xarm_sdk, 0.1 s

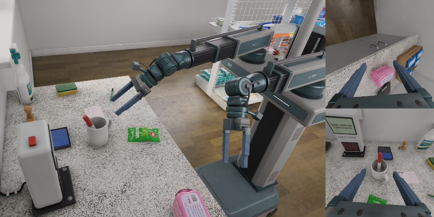R 840 -20 1066, 77 -7 -64, -10 -100 0, 80. L 564 346 1036, 28 58 -77, 2 79 61, 80. Camera 1044 694 1589, -40 -71 -58, -90 43 10
right.set_servo_cartesian([839.8, -19.9, 1065.9, -179.8, -50.3, -5.8])
right.set_gripper_position(848)
left.set_servo_cartesian([564.3, 346.0, 1035.6, 141.6, 12.1, 169.5])
left.set_gripper_position(850)

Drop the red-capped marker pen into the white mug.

finish()
